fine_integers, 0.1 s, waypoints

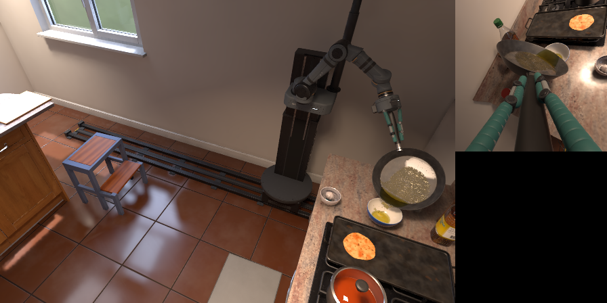R 454 526 304, 58 48 -66, 76 -61 22, 22. Base. Camera 1732 255 1131, -68 -32 -66, -43 91 0
45384,52622,30449,-23975,-12895,-12058,2179,0,0,0

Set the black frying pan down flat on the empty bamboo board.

46268,52153,31649,-23670,-12621,-12572,0,-1,6,1
